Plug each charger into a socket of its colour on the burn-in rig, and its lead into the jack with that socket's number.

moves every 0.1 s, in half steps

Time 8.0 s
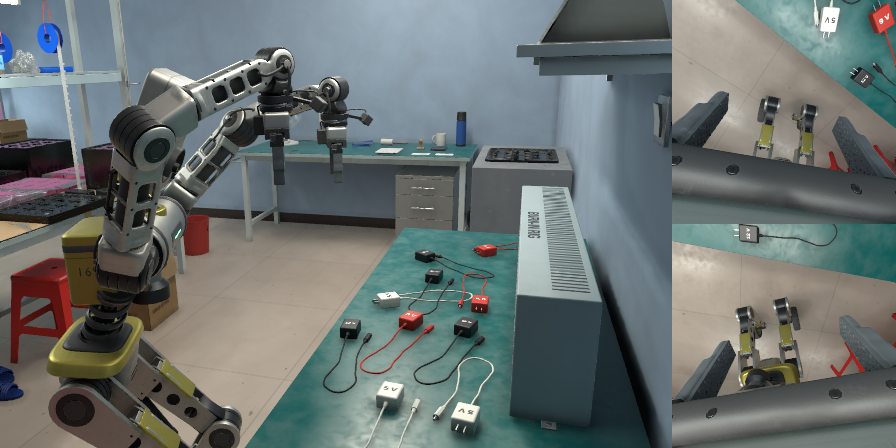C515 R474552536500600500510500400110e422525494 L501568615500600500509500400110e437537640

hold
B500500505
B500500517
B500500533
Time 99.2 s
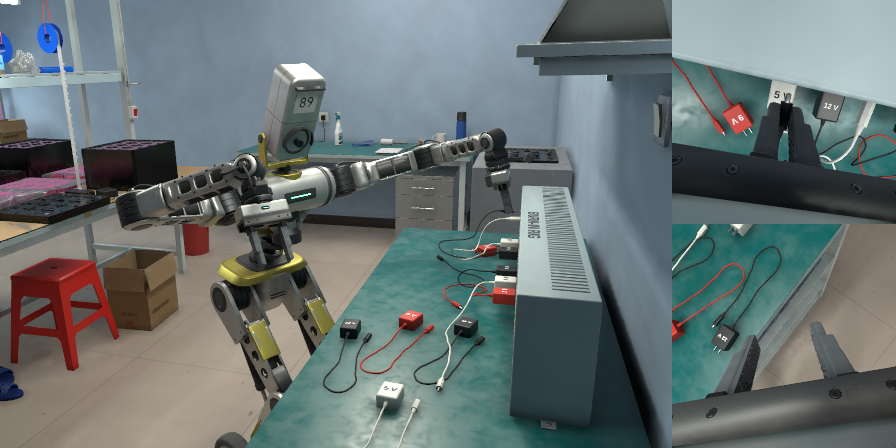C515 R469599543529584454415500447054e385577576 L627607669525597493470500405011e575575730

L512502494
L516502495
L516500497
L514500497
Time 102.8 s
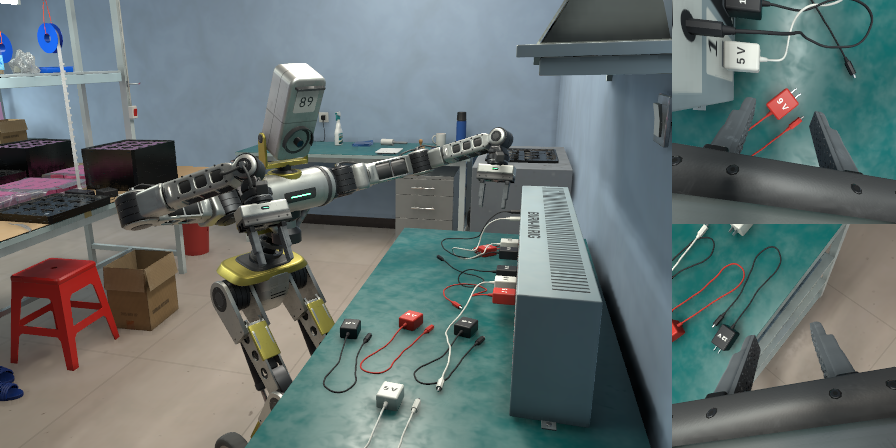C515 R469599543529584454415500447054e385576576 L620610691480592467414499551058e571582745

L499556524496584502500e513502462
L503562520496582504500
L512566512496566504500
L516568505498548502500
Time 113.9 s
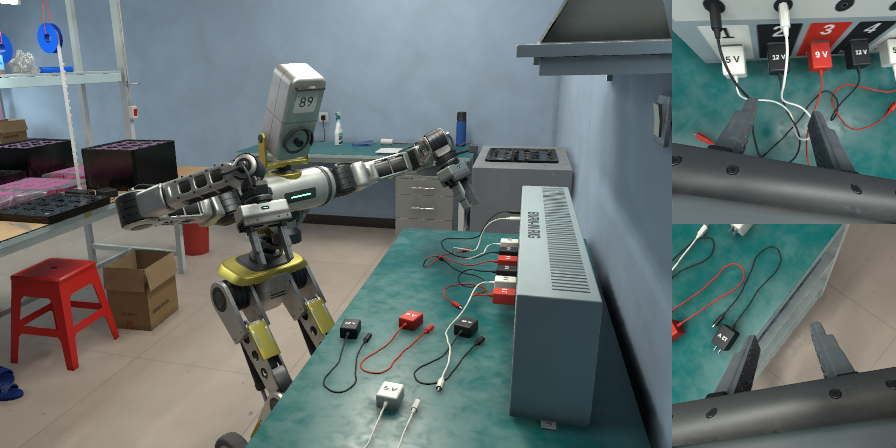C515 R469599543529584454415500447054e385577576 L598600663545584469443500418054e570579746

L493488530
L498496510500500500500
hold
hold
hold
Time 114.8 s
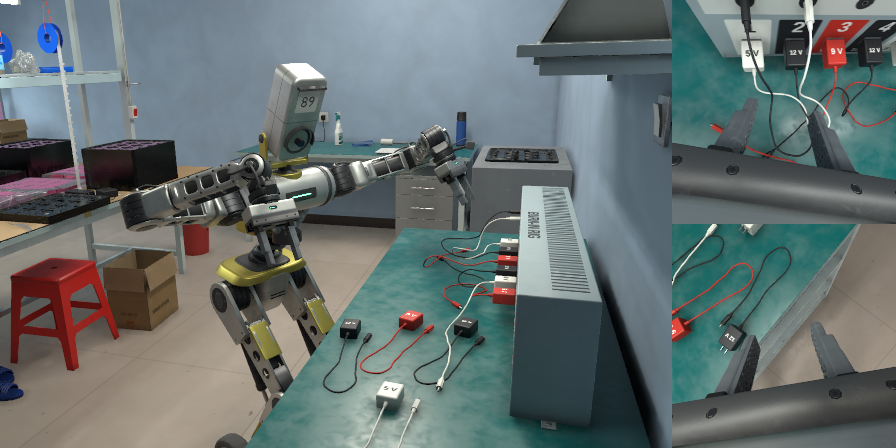C515 R475599544531584455418500443054e390577573 L598599671546584471446500416054e566579754

R502500500 L500500502 B500500548
B500500556
R502500502 L500500502 B500500563
B500500570
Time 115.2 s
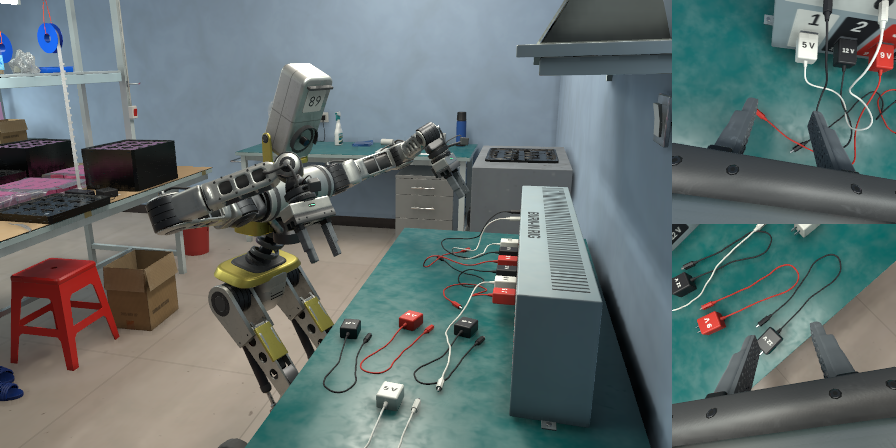C515 R499599550538584461428500430054e410576564 L598599696550584479461500408054e553580772

B500500574
B500500577
L500500500 B500500578
B500500577
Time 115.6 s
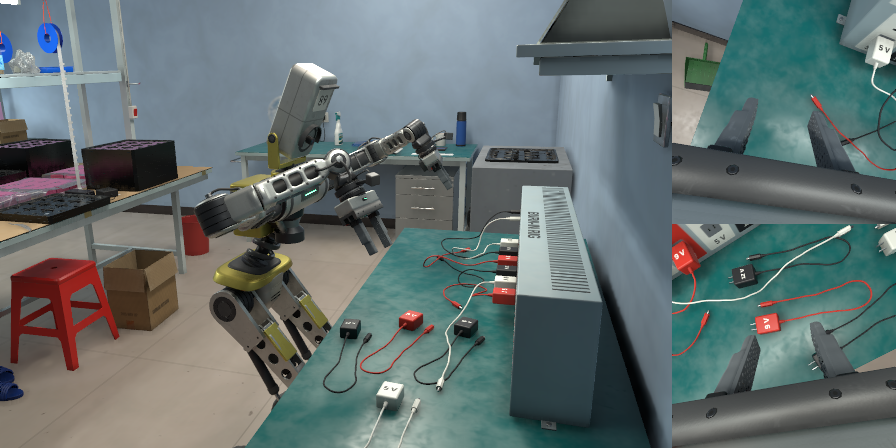C515 R530599564546584471446500416054e440576557 L592599729554584491483500401054e531580793

B500500575
B500500571
B500500565
B500500558
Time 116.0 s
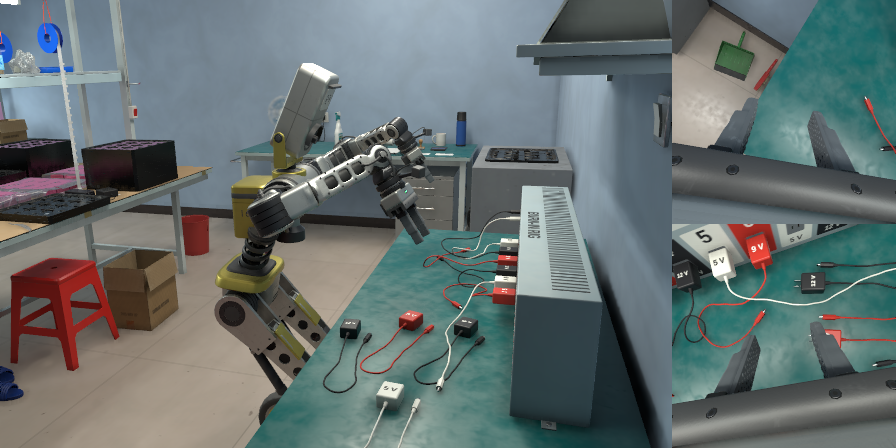C515 R552599581550584480464500407054e468576557 L582599755555584502503500400054e506580807

B500500550
B500500541
R500500498 L502500498 B500500530
B500500519
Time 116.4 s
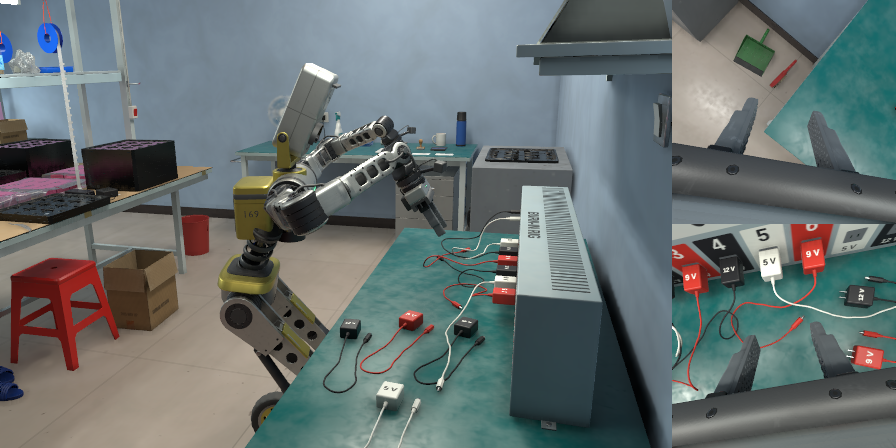C515 R566599596553584488477500403054e485576560 L570599772554584509517500401054e490580812

R498500498 B500500508
R498500498 L500500498
hold
hold
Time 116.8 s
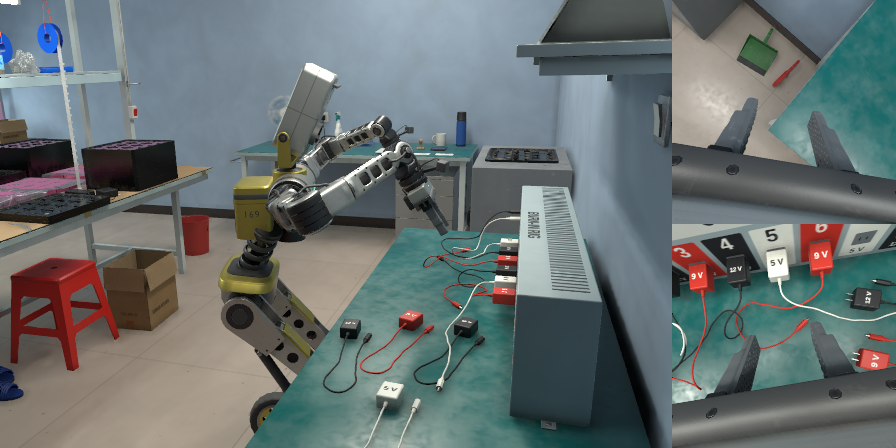C515 R568599598553584489480500402054e486577561 L569599774554584511519500402054e489579813

hold
R505484516500500500474
R511470538
R520470567500494502500
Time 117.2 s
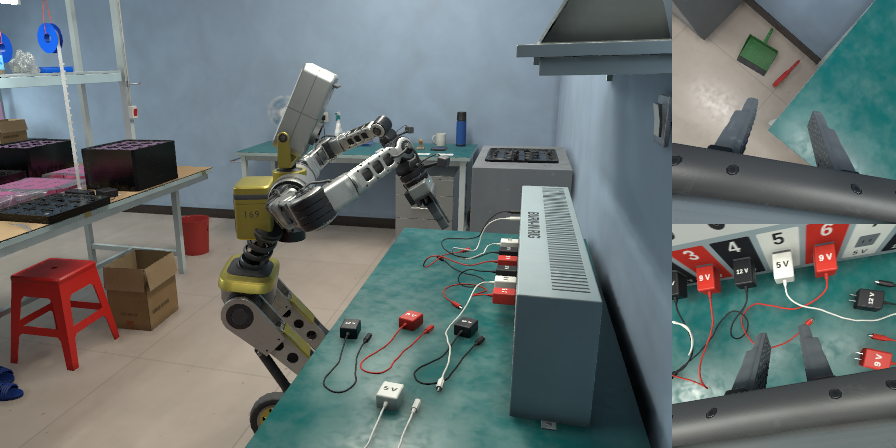C515 R569597600553584489479500402031e490574562 L569599774554584511519500402054e489579813

R527482589500488502500
R532494601500482504500
R532504607502476506500e562464546
R532512607502472506500e558468550
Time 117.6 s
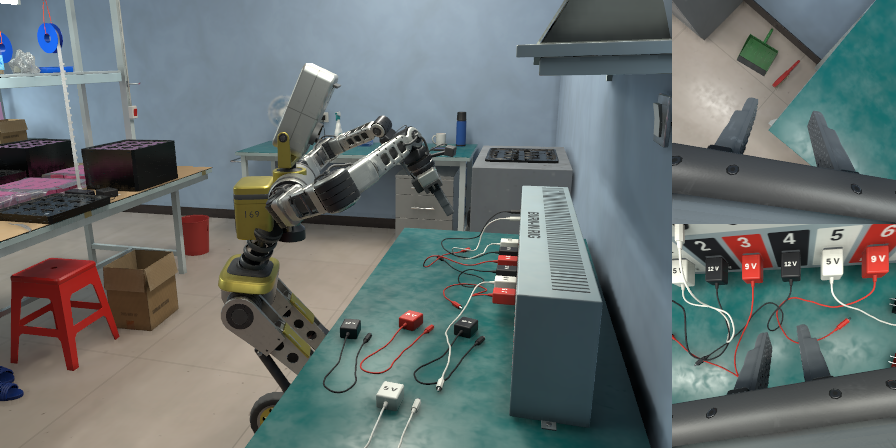C515 R576594623551586496492500400028e503565571 L569599775554584511519500402054e489579813

R530518605500468506500
R530524605500466506500
R530526605500466506500
R528532603500464508500
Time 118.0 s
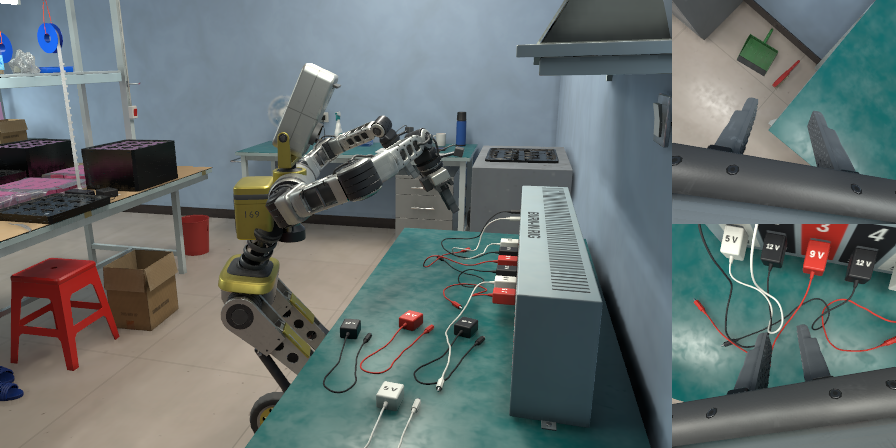C515 R582598643547588506514500401028e517563583 L569599775554584511519500402054e489579813

R528536601500464508500e554504564
R528540599498466506500e551506568
R528544597498466506500e549516570
R526550595498468506500e547524574
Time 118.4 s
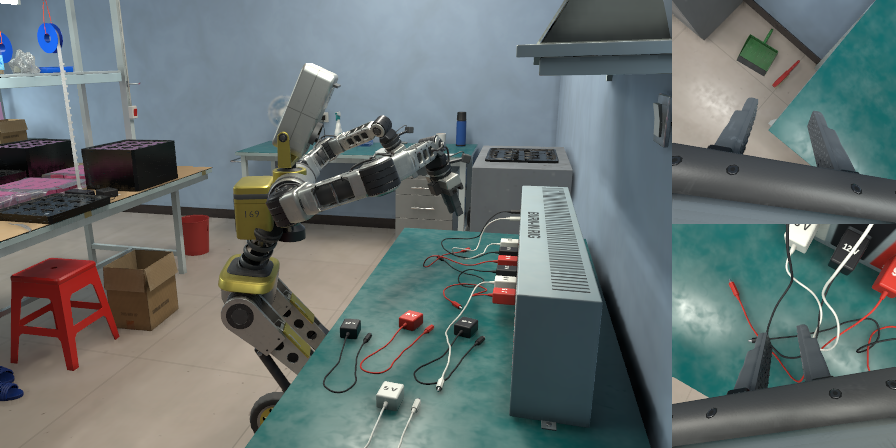C515 R588606666539591516539500408028e529565599 L569599775554584511519500402054e489579813

R527554591498472504500e541528574
R527558585498476502500e537532575
R527564579498482502500e531536575
R525566567498490502500e523536567
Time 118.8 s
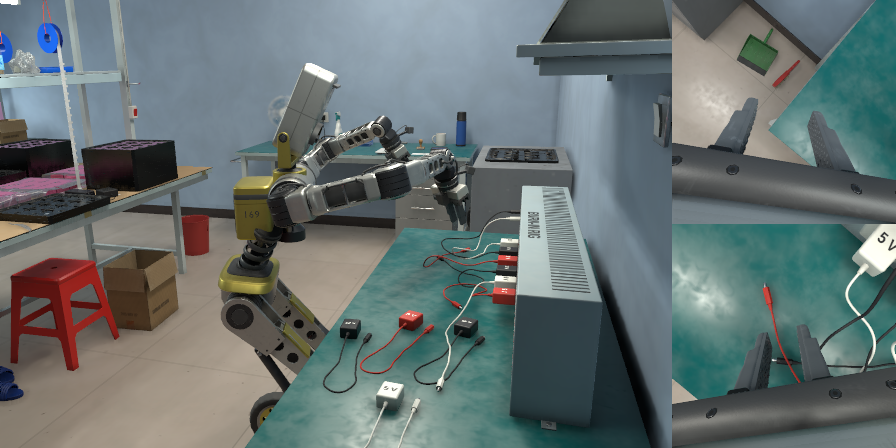C515 R594620687531593522558500419028e537572616 L569599775554584511519500402054e489580813

R522562551e514532551
R517552533
R511540518
R506522506
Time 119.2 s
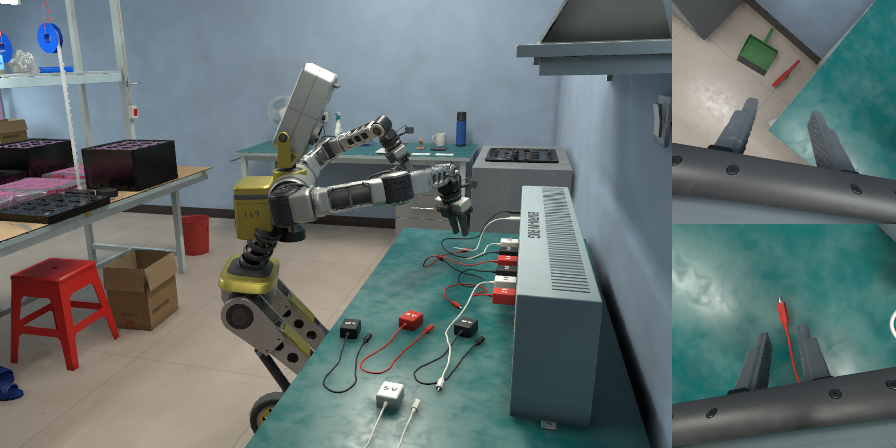C515 R598632696530593522559500420028e540578625 L569599775554584511519500402054e489579813

hold
hold
R500500500
R502502500
R506518504
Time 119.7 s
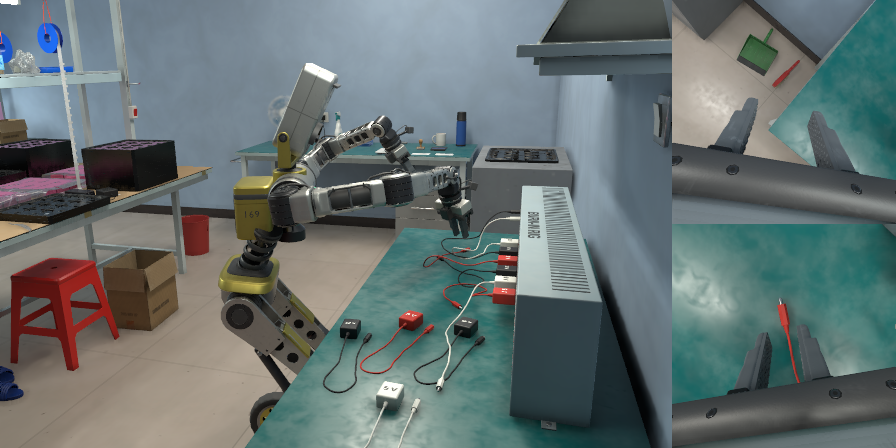C515 R598633696530593522559500420028e540579625 L569599775554584511519500402054e489579813

R512534508
R516546513
R516546513
R514540511
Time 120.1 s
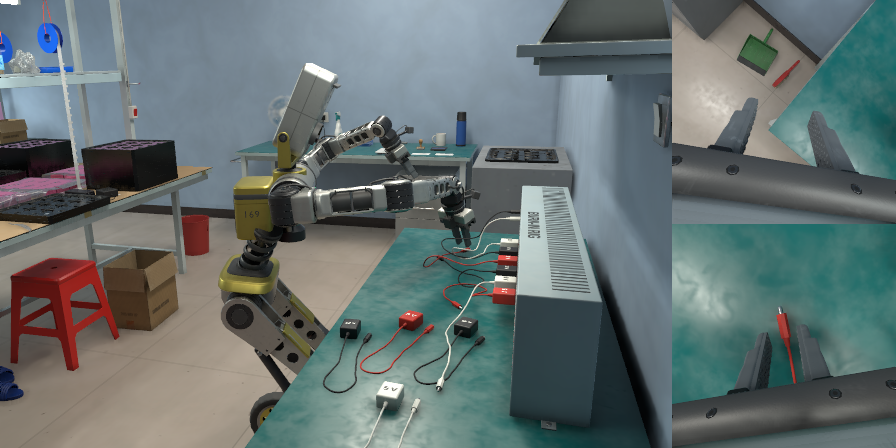C515 R601642698530593522559500419028e541584629 L569599775554584511519500402054e489579813

R512530508
R508518506
R502510504502502500472
hold
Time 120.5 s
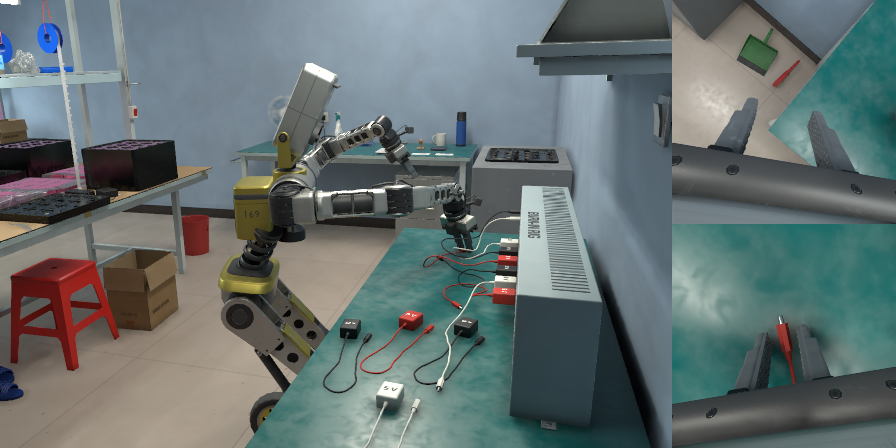C515 R603647700530593522559500419019e541588632 L569599775554584511519500402054e489579813

R500502498500500500500
hold
R500500500
hold
hold
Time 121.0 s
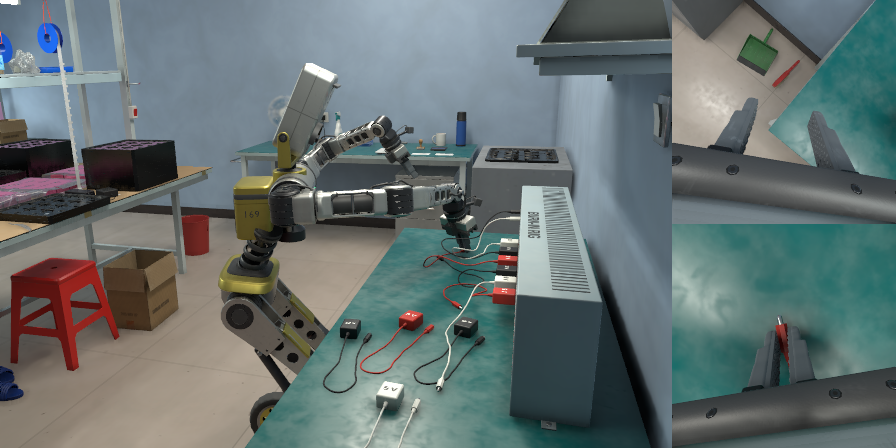C515 R603647700530593522559500419010e541588632 L569599775554584511519500402054e489579813

R496478492
R493452482e497464476
R489430470500504500500
R488420458500508500500
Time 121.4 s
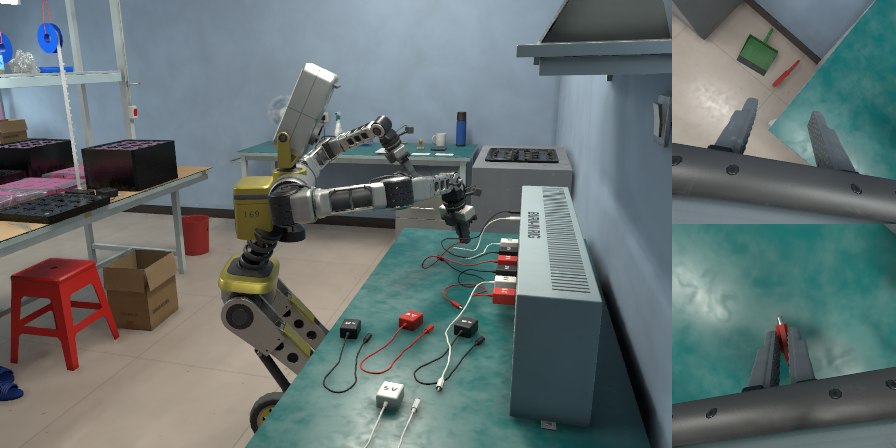C515 R601635695531593521557500418010e540581627 L569599775554584511519500402054e489579813

R488414446500514500500
R490414436500518500500
R493418432500522500500
R493422426500526502500e476452453
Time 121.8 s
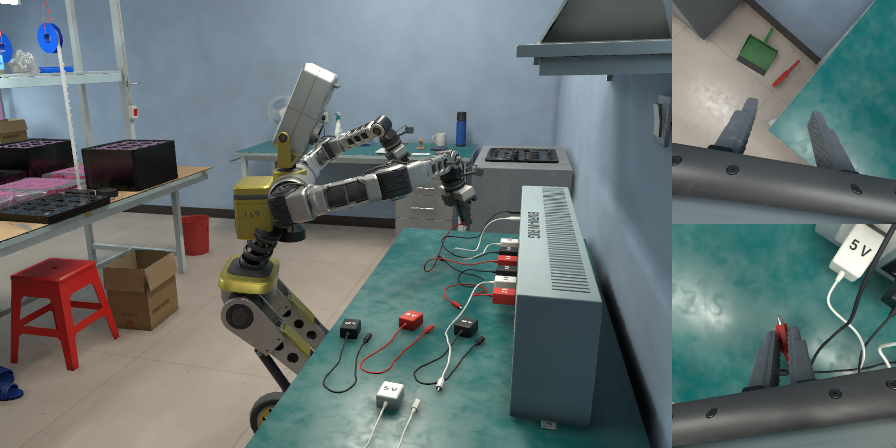C515 R599617680534592517545500410010e537572615 L569599775554584511519500402054e489579813

R493428422500528502500
R493432416500530500500
R493438412500532500500
R493444408498532500500
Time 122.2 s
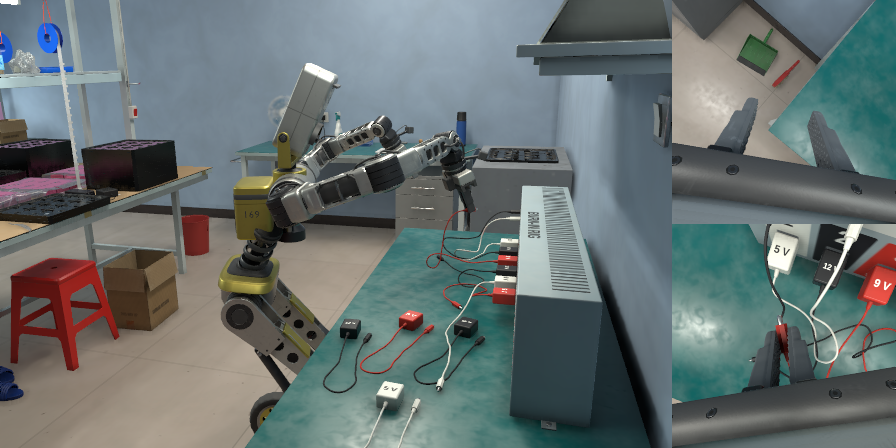C515 R598602662537592509523501403010e531564605 L569599775554584511519500402054e489580813

R494452404498532500500e468476455
R494460400500532500500e466480453
R494468396500532502500e466488453
R496478394500530502500e468496455
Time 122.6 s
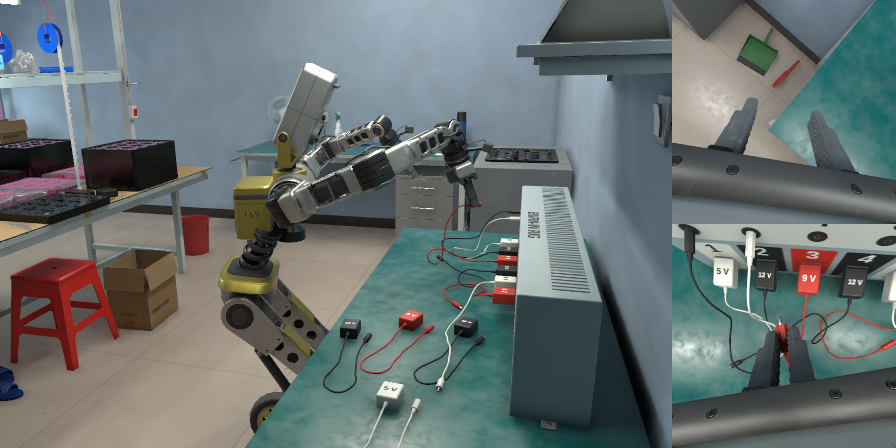C515 R596594639538593500499501400010e524560594 L569599774554584511519500402054e489579813

R498488392500530500500e468502455
R498500392498528500500e468508455
R500510392498524500500e472514457
R502520394500522500500e474520459
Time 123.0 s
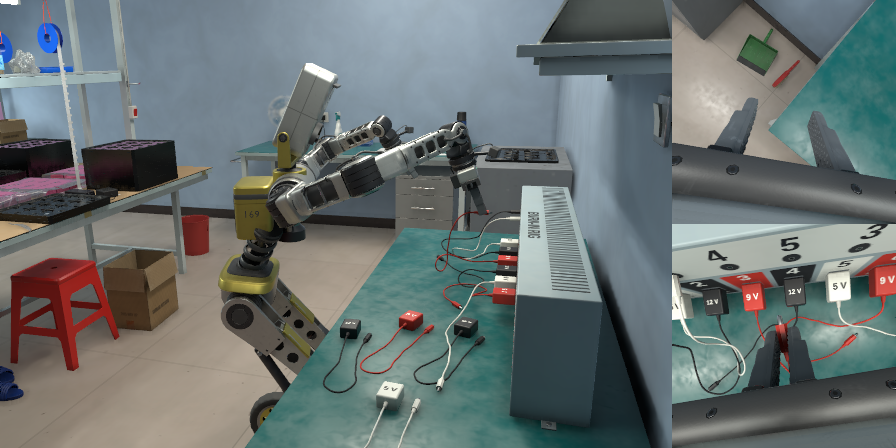C515 R596595616537593492479500402010e517561584 L569599775554584511519500402054e489579813

R506532398500518500500e475524463
R510540404500514500500e481526469
R517542419e489524478
R522540435
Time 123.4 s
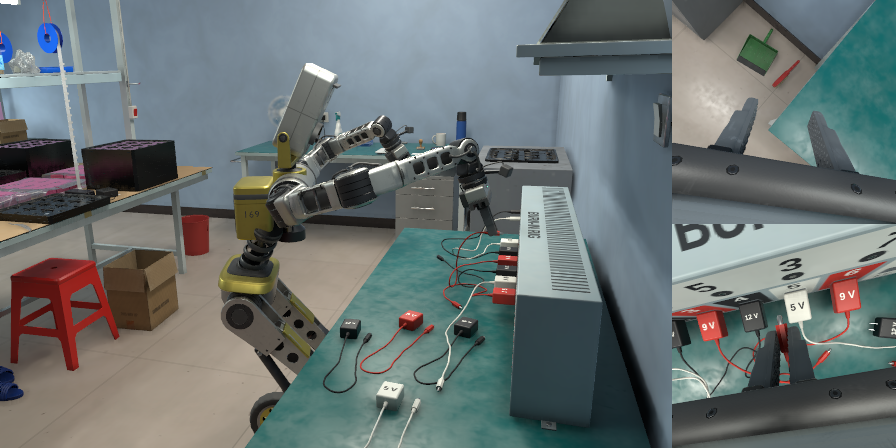C515 R599603596536593490471501404010e513567578 L569599774554584511519500402054e489579813

R526532455
R527520471
R519508487
hold
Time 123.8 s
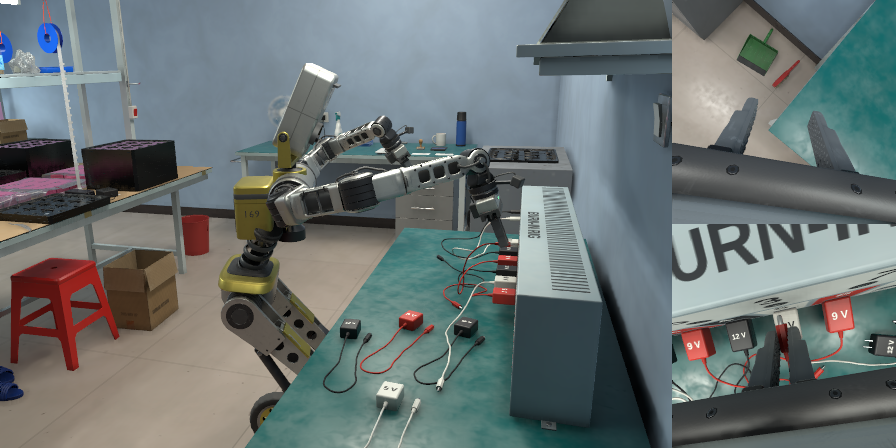C515 R603607591536593490471501404010e515570578 L569599775554584511519500402054e489579813

hold
hold
hold
R506500500
R514500499498500500500
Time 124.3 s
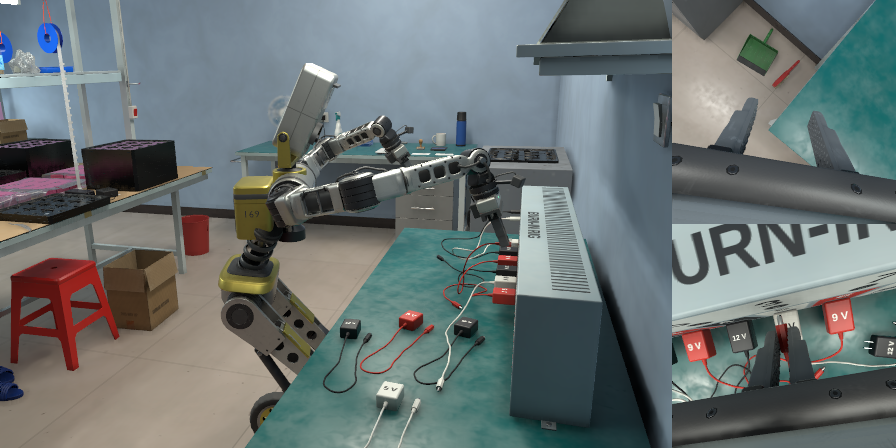C515 R604607591536593489471500404010e515570578 L569599775554584511519500402054e489579813

R518500497
R516500495
R514500497
R516500497
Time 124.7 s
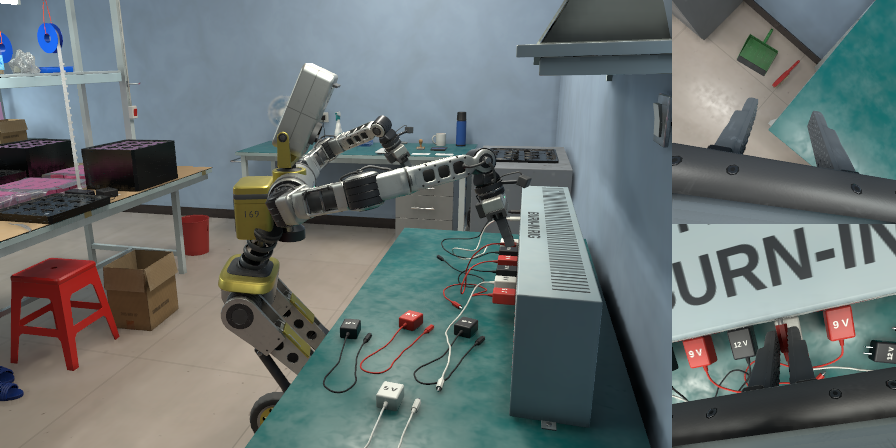C515 R606607590536593489471500404010e518570581 L569599775554584511519500402054e489579813

R520500495
R522500495
R524500495
R526500493
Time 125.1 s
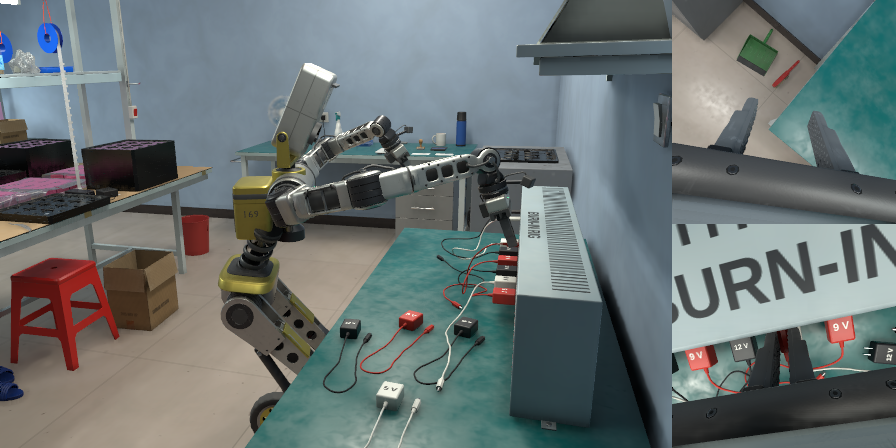C515 R608607589533594489471499404010e520570584 L568599775554584511519500402054e489579813

hold
R522500493
R508500498
R496500502
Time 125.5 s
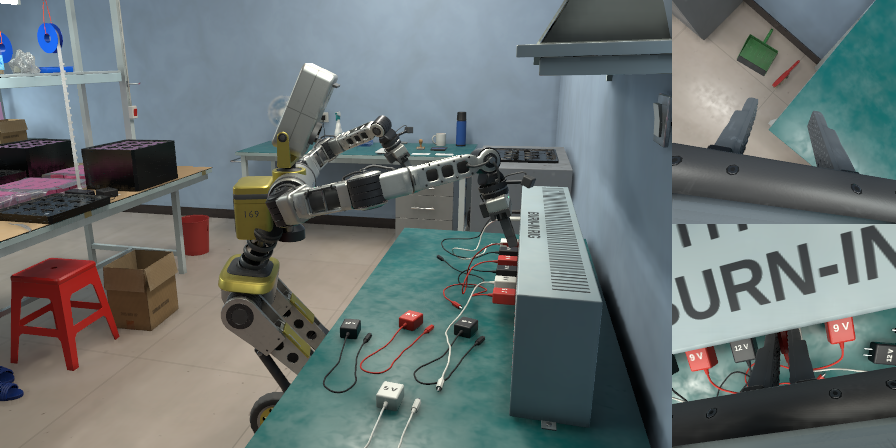C515 R608607589534593489471499404010e520570583 L568599775554584511519500402054e489579813

R494500504
R494500504
hold
hold
R494500504502500502516
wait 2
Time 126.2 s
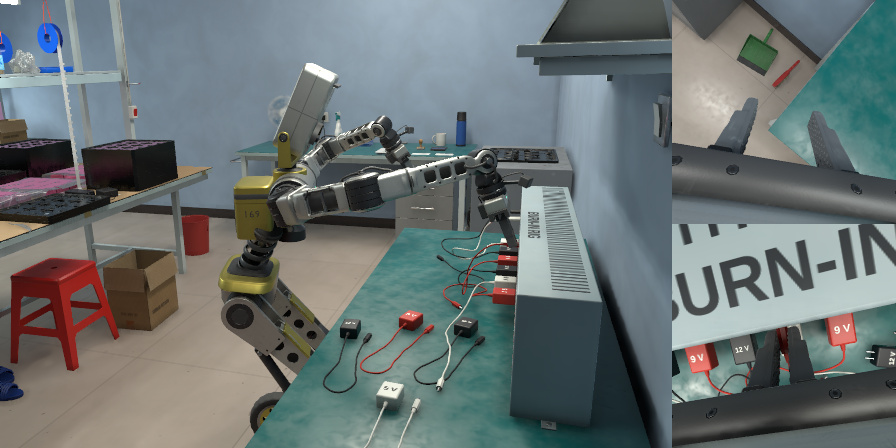C515 R608607589537592488471500404010e518570581 L569599774554584511519500402054e489579813

hold
hold
hold
hold
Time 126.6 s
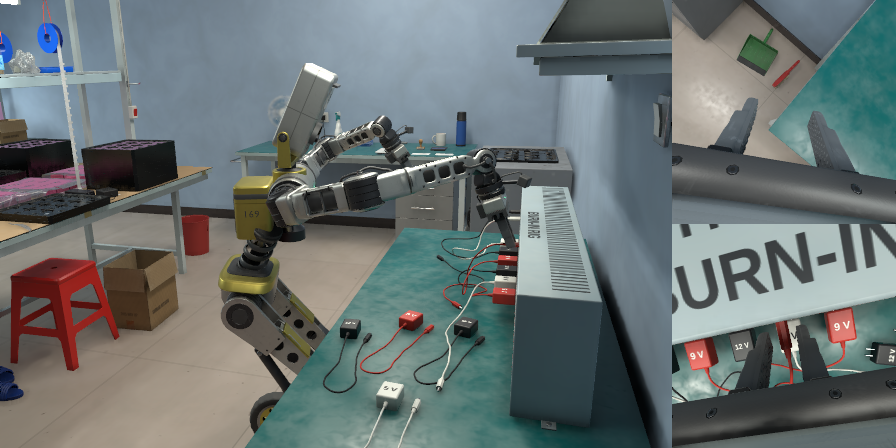C515 R607607590536592489471500404026e518570581 L569599775554584511519500402054e489579813

R500500500
R496486504
R488466510
R477448527500492500500e488474500
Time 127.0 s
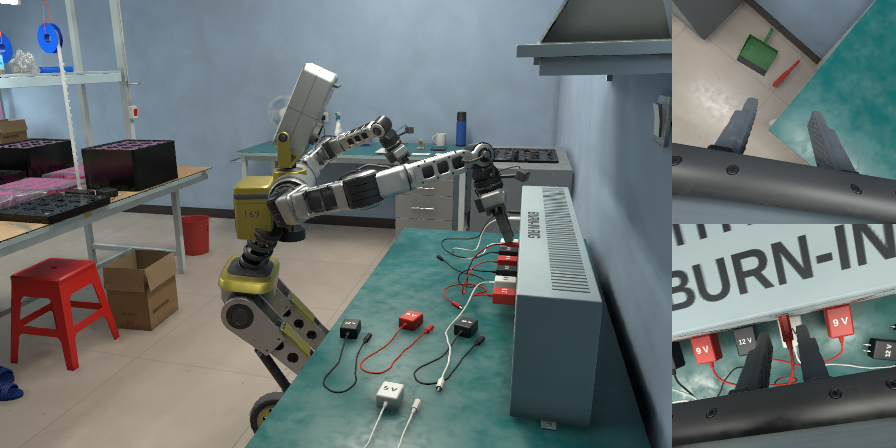C515 R605602591536592489471500404026e517569581 L569599775554584511519500402054e489579813

R468440551500478500500e482470497
R463448577500460500496
R466466595500444500500
R470486605500432502500
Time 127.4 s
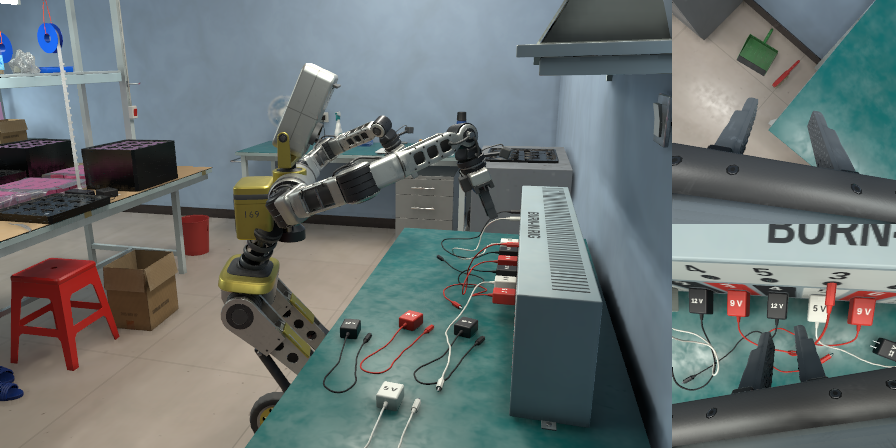C515 R598593609538592502505500400022e514564580 L569599775554584511519500402054e489579813

R472502611500422502500
R472514611500416500500e514508509
R474522605502416500500e518510513
R474530599500416502500e525516519
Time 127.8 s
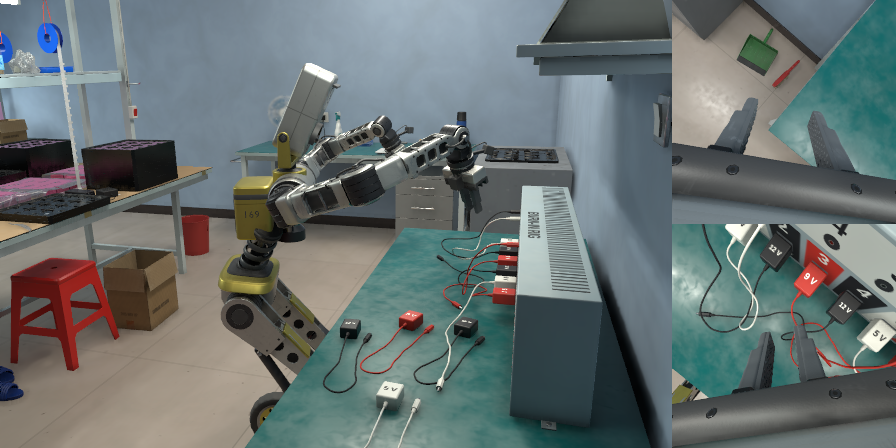C515 R592596632530593523562500422022e517566582 L569599775554584511519500402054e489580813

R476536597500414500500e533522525
R476542595500414500500e537522533
R474546593500414500500e540524542
R475552591500418500500e542528548
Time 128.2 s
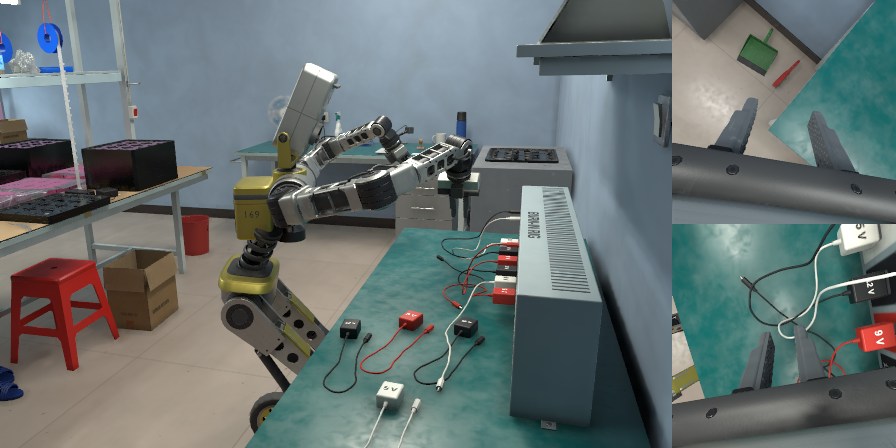C515 R587605653509593536597500476022e525571589 L569599775554584511519500402054e489580813

R475558587502422500500e542530552
R477564583500430500500
R479570579500440500500
R483572569500460500500
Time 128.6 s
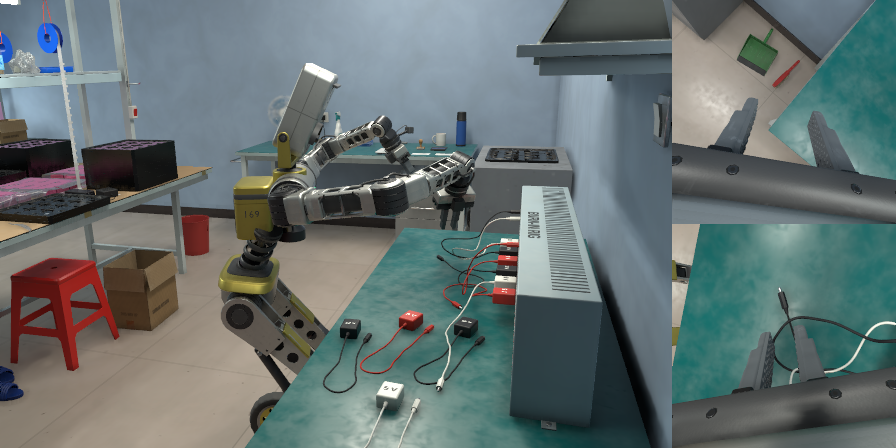C515 R582620671490593536597500525022e534578601 L569599775554584511519500402054e489579813

R486568556500482500500
R491560540
R495550526e504518508
R497532514
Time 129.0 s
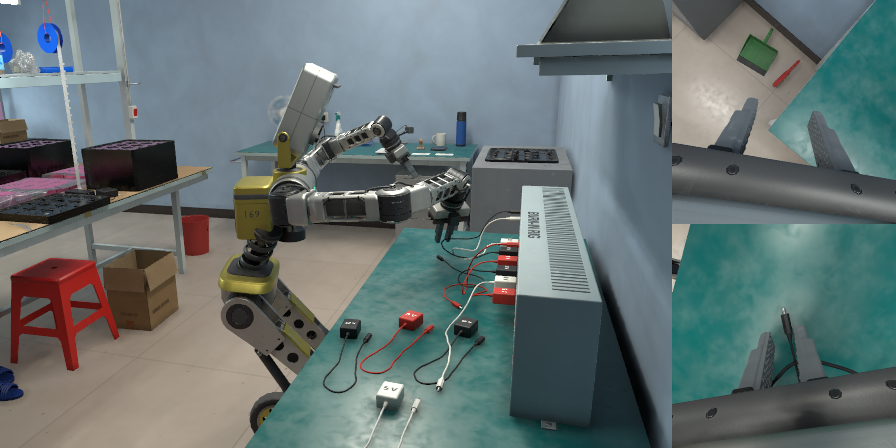C515 R580632679489593536596500529022e537584607 L569599775554584511519500402054e489579813

R498512506
hold
R500500500
hold
R502510496
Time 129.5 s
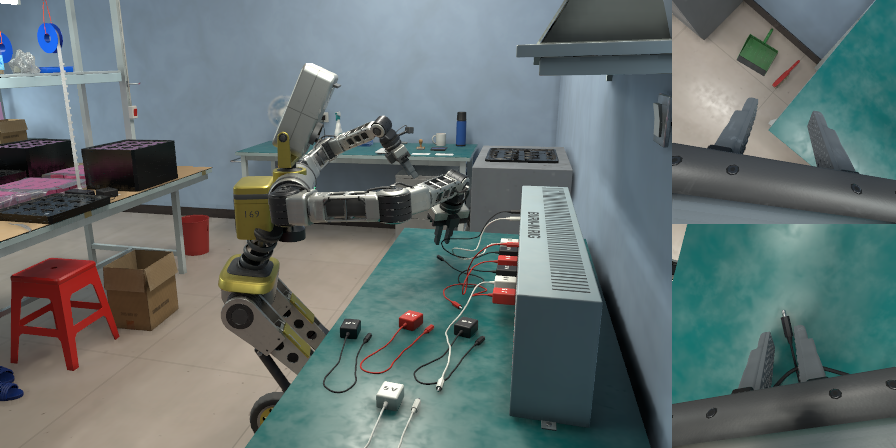C515 R580633680489593536596500529022e537585607 L569599775554584511519500402054e489579813

R504526492
R502540494
R500546504
R498544512
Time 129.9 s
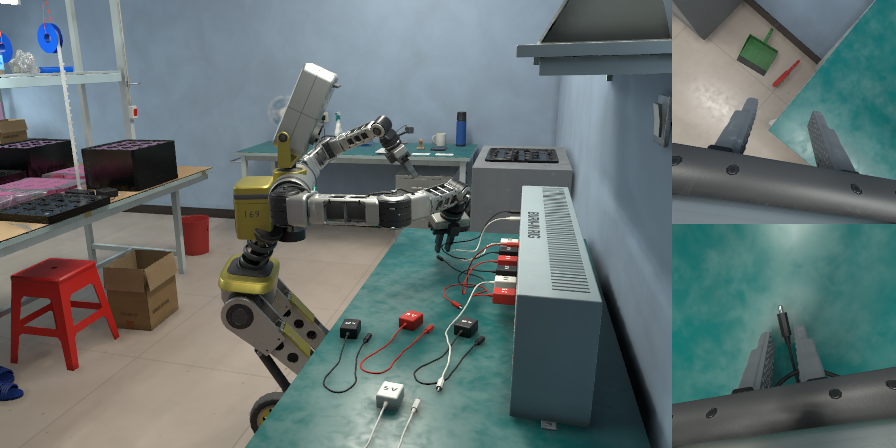C515 R580641679489593536596500528022e537589607 L569599774554584511519500402054e489579813

R495536514
R496526510
R498514506
R500506502500498500478
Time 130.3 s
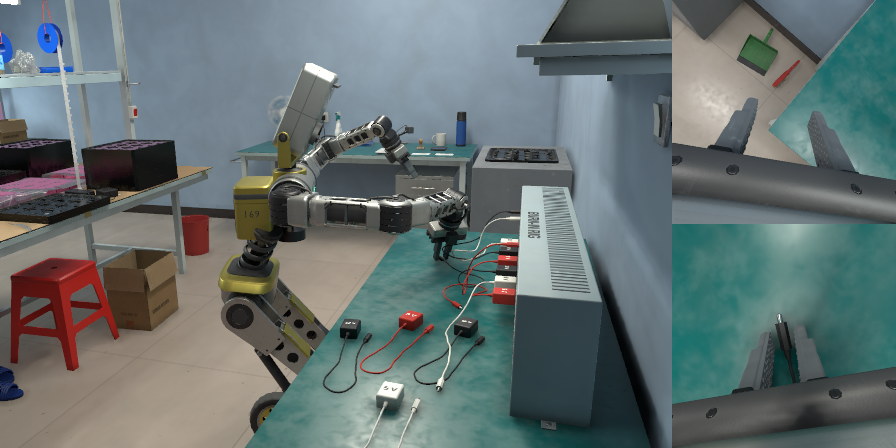C515 R579647681489593536596500528022e537592608 L569599775554584511519500402054e489579813

hold
hold
hold
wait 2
R476494507e496488488
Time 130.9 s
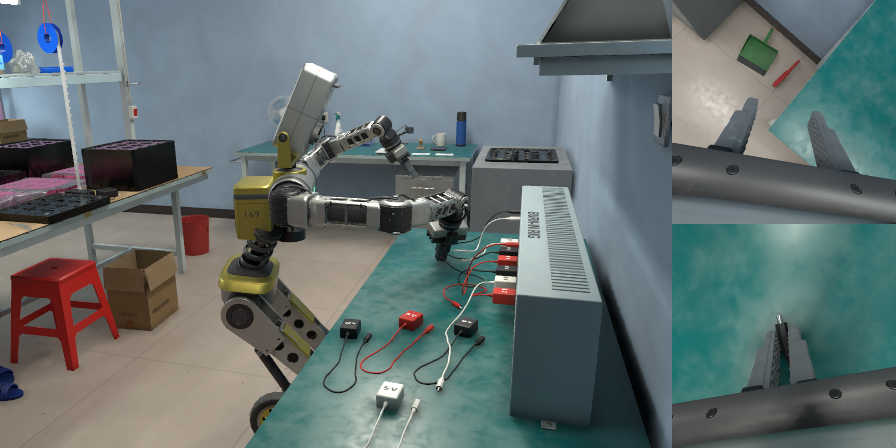C515 R579647682489593536596500529011e537592608 L569599775554584511519500402054e489579813

R450484510500502500500e489480472
R430476491500512500500e478478445
R421476463500524500500e465478423
R428474437500542500500e448476404
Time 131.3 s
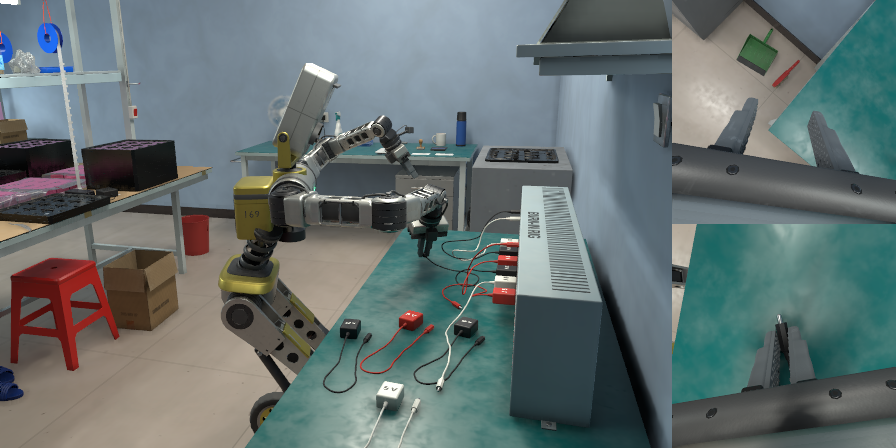C515 R566643679493593536598500520011e533588597 L569599775554584511519500402054e489579813

R443472418500558502500e432476397
R466464405502572502500e420474401
R488456401500582500500
R512448406500586502500
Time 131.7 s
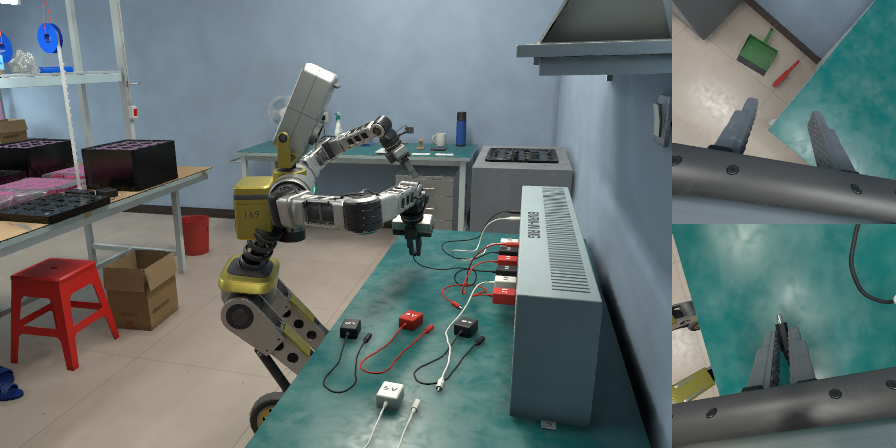C515 R557633657515593535592500461011e517582576 L569599774554584511519500402054e489580813

R533442413500588502500
R553438426500588500500
R566438438498588500500e498464506
R578440449498590500500e519458525
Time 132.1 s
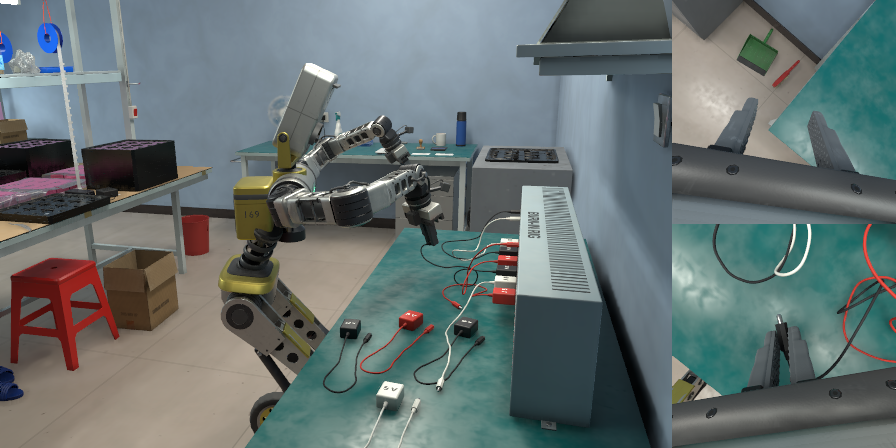C515 R570620642533593518549500413011e510576572 L569599775554584511519500402054e489580813

R586440459500588500500e533456539
R595446468500582500500
R599454474500576500500
R603464478500568500500
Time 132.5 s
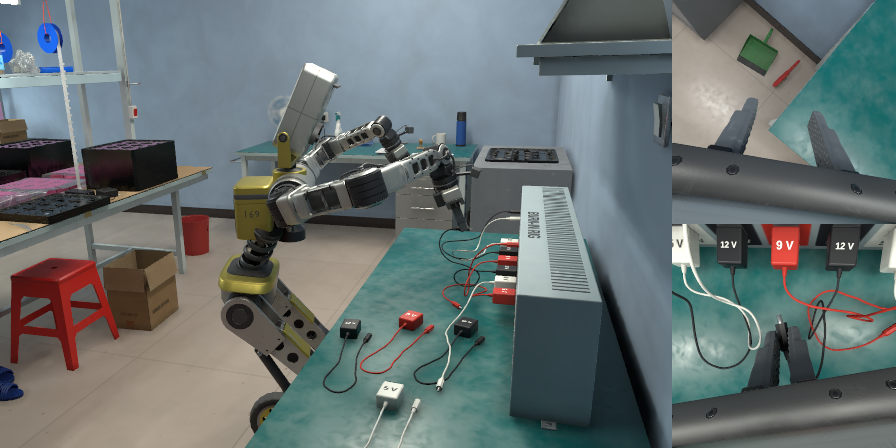C515 R590609635537593497490500400011e519568583 L569599775554584511519500402054e489579813

R605472480498554498500
R597486484498532498500
R585498485
R569504485
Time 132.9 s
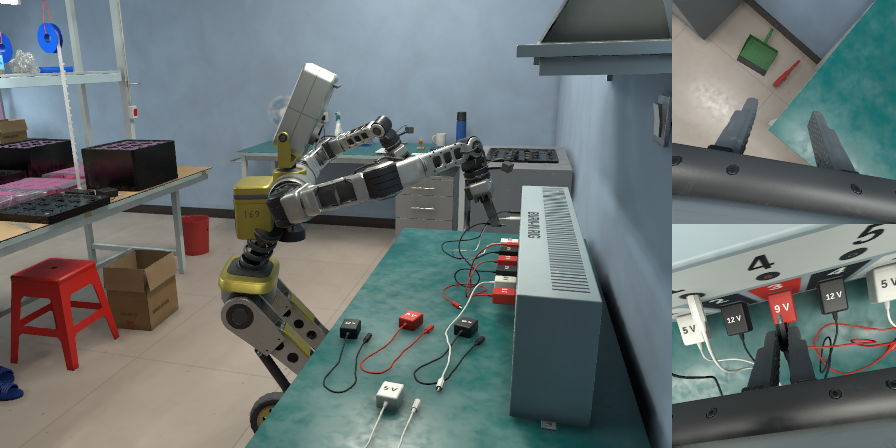C515 R610606631535593489470500405011e529567598 L569599775554584511519500402054e489579813

R550506488e519504537
R528506495
hold
hold
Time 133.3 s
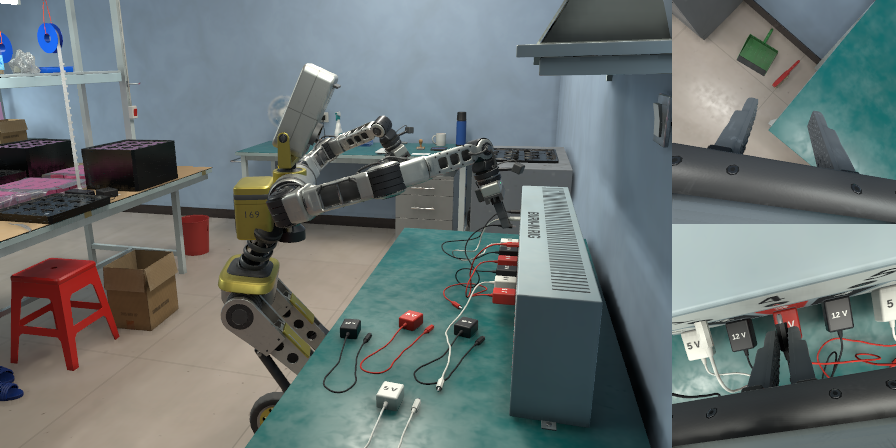C515 R615607630536593489471500404011e532568604 L569599775554584511519500402054e489580813

hold
R508502498
R514502497
R516500497
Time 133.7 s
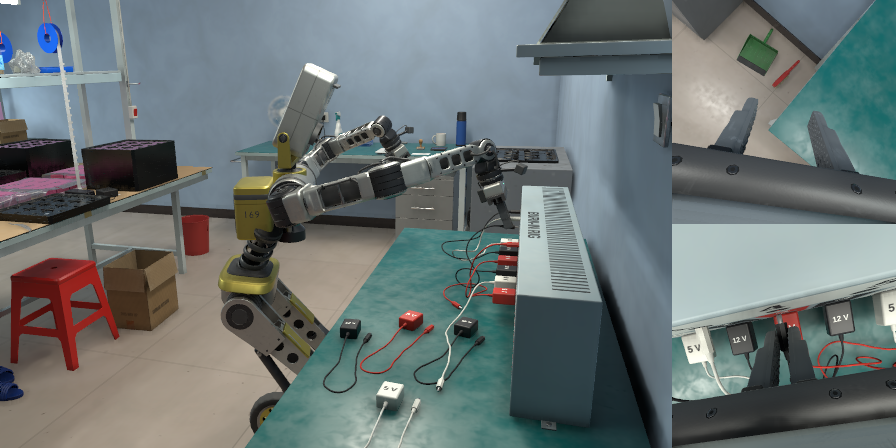C515 R617607629536593489471500404011e533568605 L569599775554584511519500402054e489580813

R516498497500502500500
R516500497
R518500495
R520500493
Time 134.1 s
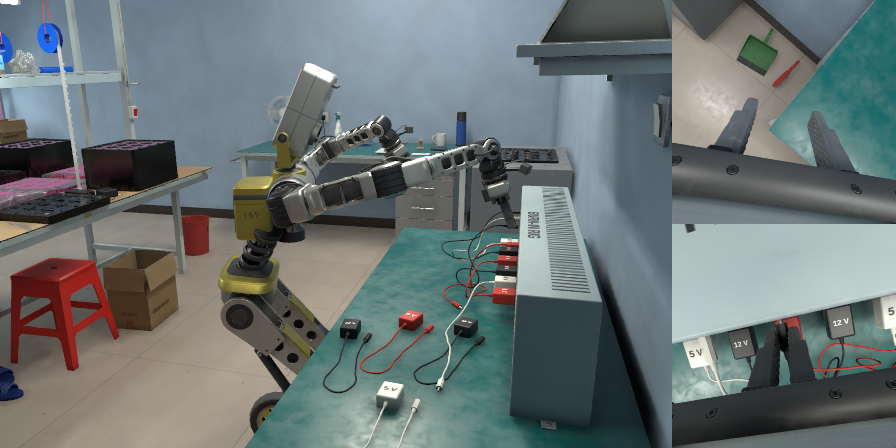C515 R619607629534593489470499405011e534569609 L568599775554584511519500402054e489580813

R524502493
R526502491
R526502491
R528502491
